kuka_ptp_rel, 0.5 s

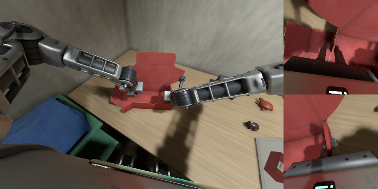R joints 92 24 -129 110 -151 59 -69, 483 -89 29, 64 7 -76, 10 -99 0, 9. L joints 91 32 -118 111 -123 65 -84, 452 123 43, 38 4 -93, 10 -100 0, 25. Torso joints 411. Base. Head 10 52. Camera 113 14 477, 61 11 -79, 18 -98 0

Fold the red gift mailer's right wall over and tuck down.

R: PTP_REL {A1 -0.01, A2 -0.06, A3 0.04, A4 0.11, A5 0.01, A6 0.16, A7 0.06}
R: GRIP(0.0)
L: PTP_REL {A1 5.55, A2 2.09, A3 3.22, A4 4.39, A5 6.21, A6 4.16, A7 -1.93}
